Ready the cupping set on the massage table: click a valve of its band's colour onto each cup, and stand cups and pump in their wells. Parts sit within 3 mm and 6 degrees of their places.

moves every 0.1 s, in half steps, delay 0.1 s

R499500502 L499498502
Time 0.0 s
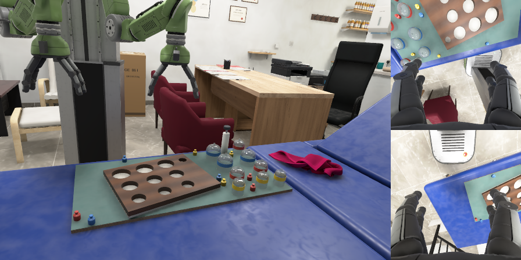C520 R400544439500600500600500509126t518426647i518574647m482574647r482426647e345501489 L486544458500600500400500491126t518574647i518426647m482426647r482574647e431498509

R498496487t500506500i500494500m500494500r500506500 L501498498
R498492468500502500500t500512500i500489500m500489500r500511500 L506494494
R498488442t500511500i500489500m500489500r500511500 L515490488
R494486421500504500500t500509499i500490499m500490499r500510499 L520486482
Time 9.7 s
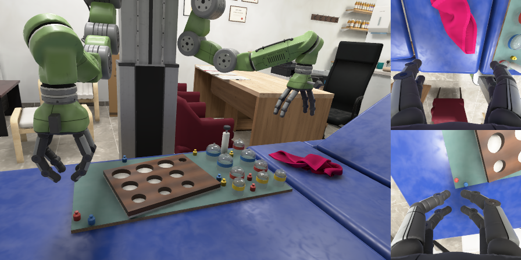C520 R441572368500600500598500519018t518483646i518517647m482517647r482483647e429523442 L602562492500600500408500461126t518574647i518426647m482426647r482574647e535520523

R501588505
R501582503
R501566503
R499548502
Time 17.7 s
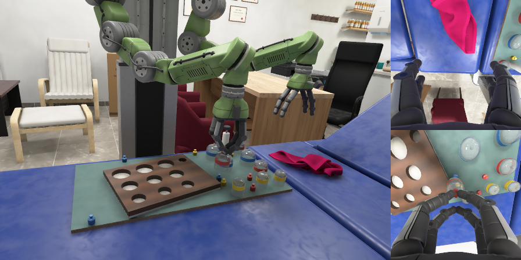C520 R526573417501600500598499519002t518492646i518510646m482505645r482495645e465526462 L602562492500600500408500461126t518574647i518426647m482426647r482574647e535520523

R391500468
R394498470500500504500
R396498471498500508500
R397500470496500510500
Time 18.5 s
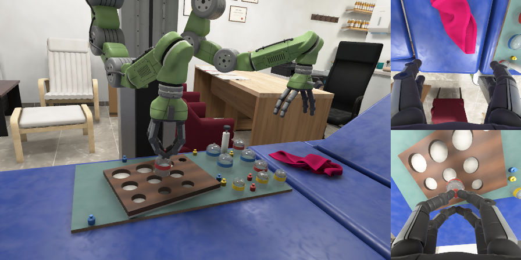C520 R484573405495600499598505519002t518492646i518510646m482505645r482495645e443532465 L602562492500600500408500461126t518574647i518426647m482426647r482574647e535520523

R419520479496500510500
R441526485498500508500
R466528491498500508500
R484518495
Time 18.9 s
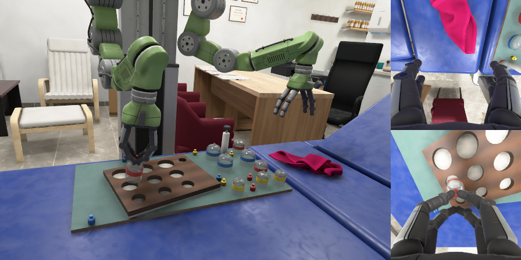C520 R468577400490599497598511519002t518492646i518510646m482505645r482495645e437535466 L602562492500600500408500461126t518574647i518426647m482426647r482574647e535520523

hold
hold
hold
hold
R498500503
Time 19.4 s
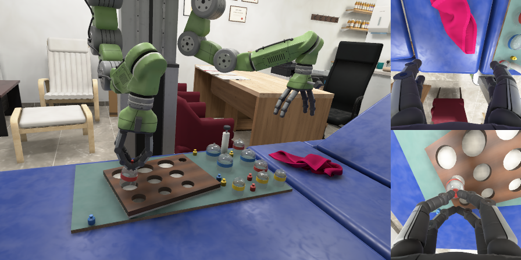C520 R466579399487599496597513519002t518492646i518510646m482505645r482495645e437536467 L602562492500600500408500461126t518574647i518426647m482426647r482574647e535520523

R501500505
R504500509
R503502507
R498508503
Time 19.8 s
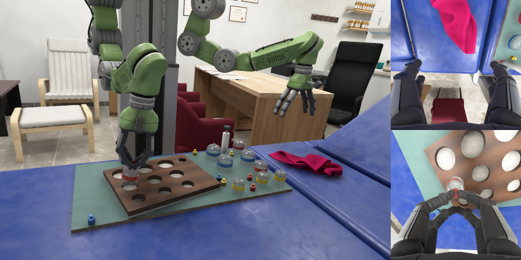C520 R467579400487599496597513519002t518492646i518510646m482505645r482495645e437536467 L602562492500600500408500461126t518574647i518426647m482426647r482574647e535520523

R497510501
R502510501
R505508503
R501508503502500497500
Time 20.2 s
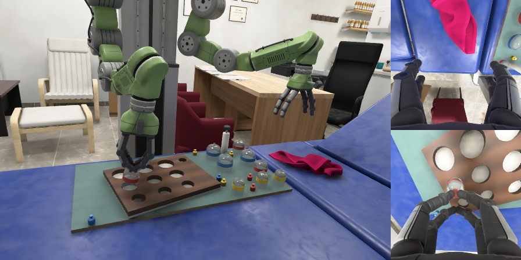C520 R467582400487599496597513519002t518492646i518510646m482505645r482495645e437537468 L602562492500600500408500461126t518574647i518426647m482426647r482574647e535520523

R496506500501500494500
R489504498502500489500
R487504499504500486500
R485506498505500484500
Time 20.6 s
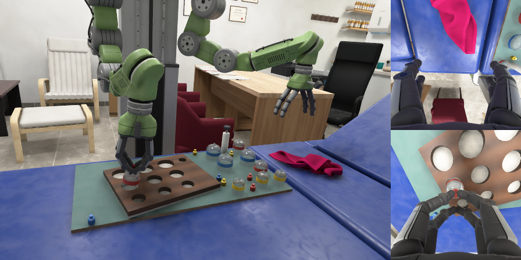C520 R467583400492600497598508519002t518492646i518510646m482505645r482495645e436538468 L602562492500600500408500461126t518574647i518426647m482426647r482574647e535520523

R486504496505500484500
R488506497504500486500
R489506498502500489500
R493504500501500494500
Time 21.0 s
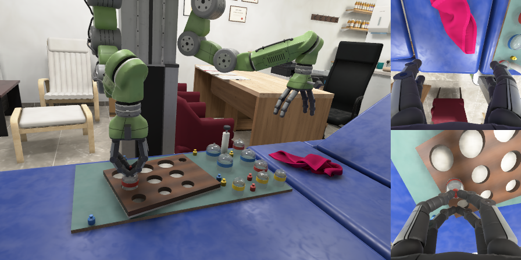C520 R464584399503600501598497519002t518492646i518510646m482505645r482495645e433539468 L602562492500600500408500461126t518574647i518426647m482426647r482574647e535520523

hold
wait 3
R499502502
hold
hold
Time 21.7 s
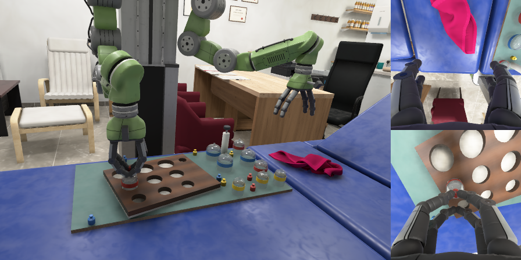C520 R464585399504600501598496519002t518491646i518510646m482505645r482495645e432539468 L602562492500600500408500461126t518574647i518426647m482426647r482574647e535520523

Rt500510496i500485493m500487494r500513494
R499500502t500504499i500495498m500495498r500505498
Rt500499500i500501500m500501500r500499500
R499500502t500499500m500501500r500499500
Rt500498500i500502500m500502500r500498500
Rt500498500i500502500m500502500r500498500
R499496502t500494500i500506500m500507500r500493500
R499492502t500492500m500508500r500492500
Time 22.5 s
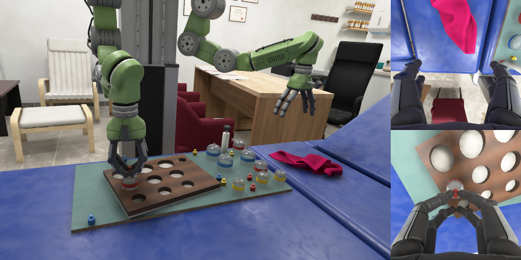C520 R464585400504600501598496519008t518489646i518512647m482508646r482491646e432539468 L602562492500600500408500461126t518574647i518426647m482426647r482574647e535520523

R498476499t500493500m500508501r500493501
R496462495499500502500t500498500r500495501
R486458470500500504500
R476466443499500506500m500501500
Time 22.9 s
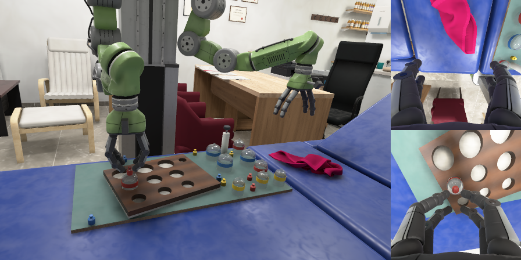C520 R464580399503600501598497520020t518482647i518517647m482517647r482484647e432538467 L602562492500600500408500461126t518574647i518426647m482426647r482574647e535520523

R466484418
R461506406498500503500
R460526405
R461540410
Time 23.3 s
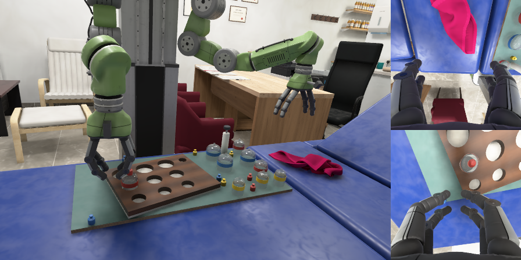C520 R457578381500600501598500519019t518482647i518517647m482517647r482483647e434532455 L602562492500600500408500461126t518574647i518426647m482426647r482574647e535520523

R467554424
R475560440
R484558465
R492546483
